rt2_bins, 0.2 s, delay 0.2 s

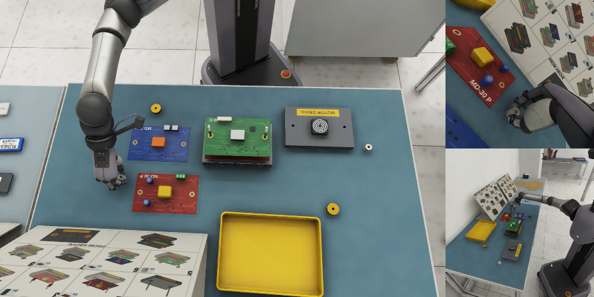R 384 -623 21, 0 0 -100, 86 -51 0, 8, tips 12 28 104, 20 48 106, 5 49 105, -8 36 47. Base. Camera 717 -472 775, -34 13 -93, 47 88 -5

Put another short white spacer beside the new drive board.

0 128 128 128 128 128 128 255 128 128 128 128 128 128 128 128 128 128 128 128 128 128 128
